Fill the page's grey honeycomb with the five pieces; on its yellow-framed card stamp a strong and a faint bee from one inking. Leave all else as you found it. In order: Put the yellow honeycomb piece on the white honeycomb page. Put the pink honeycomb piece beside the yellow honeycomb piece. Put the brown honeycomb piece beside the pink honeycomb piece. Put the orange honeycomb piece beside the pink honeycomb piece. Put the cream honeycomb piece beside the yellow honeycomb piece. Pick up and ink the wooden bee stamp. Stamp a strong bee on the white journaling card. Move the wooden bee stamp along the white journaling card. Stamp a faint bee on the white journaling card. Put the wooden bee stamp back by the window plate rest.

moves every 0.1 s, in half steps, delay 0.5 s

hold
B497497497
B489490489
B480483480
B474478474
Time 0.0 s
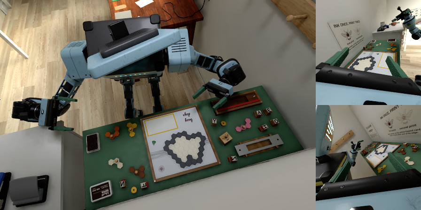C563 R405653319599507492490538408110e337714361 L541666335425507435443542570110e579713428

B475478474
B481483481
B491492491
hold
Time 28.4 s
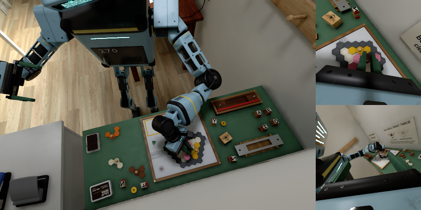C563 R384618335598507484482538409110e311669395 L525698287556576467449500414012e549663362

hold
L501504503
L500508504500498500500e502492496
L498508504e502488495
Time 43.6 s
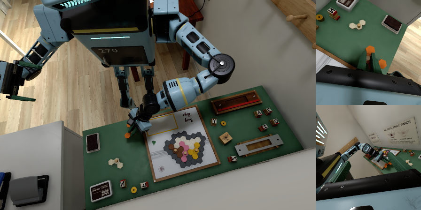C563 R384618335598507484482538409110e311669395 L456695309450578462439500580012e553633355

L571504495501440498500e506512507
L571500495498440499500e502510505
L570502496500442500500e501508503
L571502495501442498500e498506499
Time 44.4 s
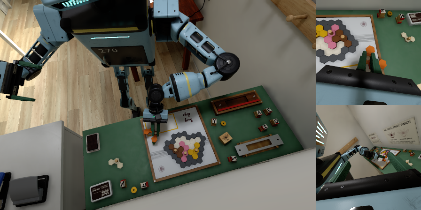C563 R384618335598507484482538409110e311668395 L487695307497577437400500504012e562640364

L568502496500442500500
L566504495500444500500
L556512497501454498500
L540524498501468498500
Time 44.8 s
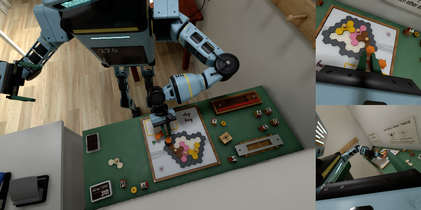C563 R384618335598507484482538409110e311669395 L502696306524578442408499462012e561641364

L525532498498480499500
L512536499498490499500e495510498
L504528500
L500514500
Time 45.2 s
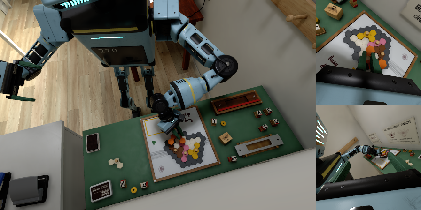C563 R384618335598507484482538409110e311669395 L515696305544578455428500430012e561643364

hold
hold
hold
L500504500
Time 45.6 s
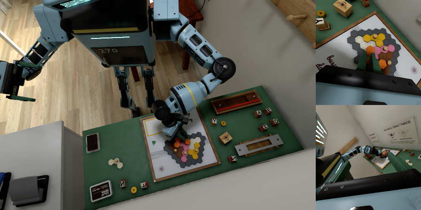C563 R384618335598507484482538409110e311669395 L522703305552577463442500419012e559646363

L501508503
L501508503
L500508500
L500508500
L500508500
hold
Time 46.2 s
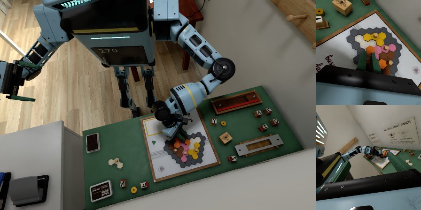C563 R384618335598507484482538409110e311669395 L522704305552577463442500419012e559647363

L500502500
hold
hold
L500502500500500500510
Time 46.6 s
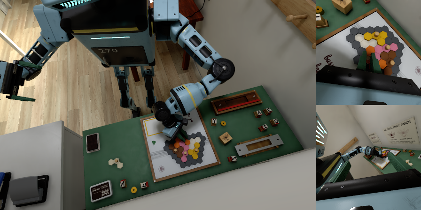C563 R384618335598507484482538409110e311669395 L522706305552577463442500419012e559647363

L500502500502500501507
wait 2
L500490500
L500472500
L490452498498504499509
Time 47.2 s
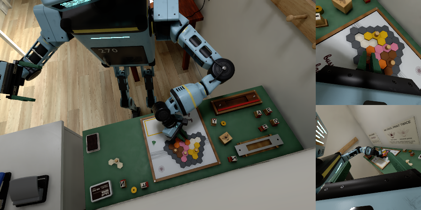C563 R384618335598507484482538409110e311669395 L522707305552577463442500419017e559648363

L470436493500514500500
L440442486500528500500
L411466479500542500500e472484470
L391486475498554499500e463490466
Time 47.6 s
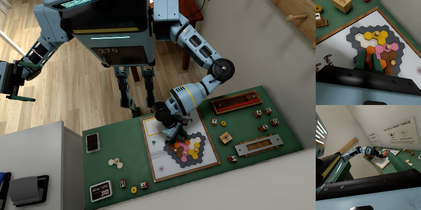C563 R384618335598507484482538409110e311669395 L522706305551578463442500419019e559647363

L385494472498556499500e460494467
L384496474500556500500
L383496473500558500500
L383500473499558502500
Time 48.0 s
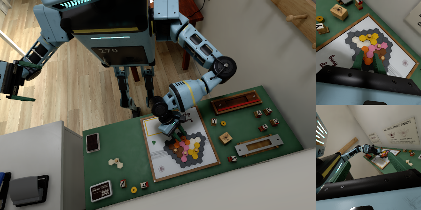C563 R384617335598507484482538409110e311669395 L515695304547577458433500426028e558643361

L384508474499556502500e456498476
L384514474497556501500e456498476
L387518473497556501500
L391524475499554502500
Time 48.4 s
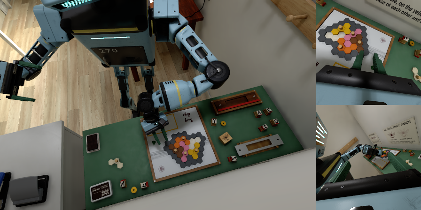C563 R384618335598507484482538409110e311669395 L491692298527577442409500458028e549642354

L397524475499550502500
L416524482499542502500e458504485
L440518486499530502500
L465508491499518502500
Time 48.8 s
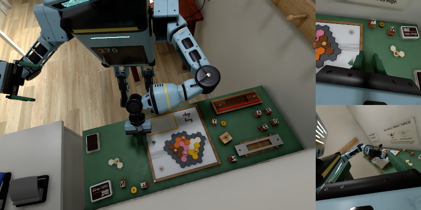C563 R384617335598507484482538409110e311668395 L466693293501576435400500499028e539641348

L486504496500508500500
L498502499
hold
hold
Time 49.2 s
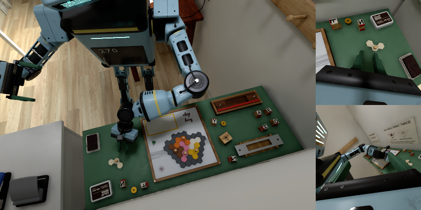C563 R384618335598507484482538409110e311669395 L444698288477576439406500535028e529643344

L495504491
L489510480
L484518468
L483522464
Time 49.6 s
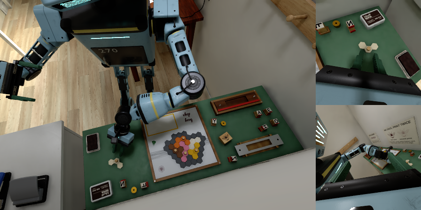C563 R384618335598507484482538409110e311669395 L439700287472576441410500543028e527643344

L485524471
L491524481
L496524489
L496520494
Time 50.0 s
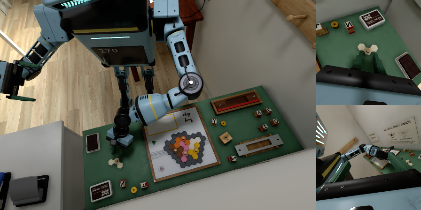C563 R384618335598507484482538409110e311669395 L438701284472576441410500543028e525644343

L499512497
L500504500
hold
hold
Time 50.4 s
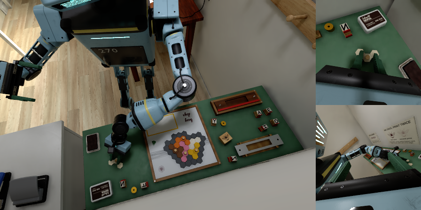C563 R384618335598507484482538409110e311669395 L435706278472576441410500543028e519647342

L500500500500500500480
hold
hold
hold
L500490500
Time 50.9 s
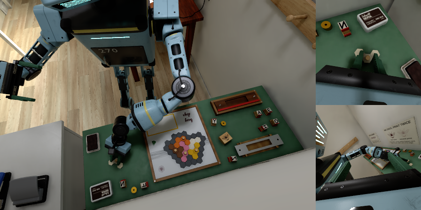C563 R384618335598507484482538409110e311669395 L435709278472576441410500543028e518649343

L500470500500500500495
L508448501500498500500e516466494
L524430504502492501500e528454495
L555438514502482501500
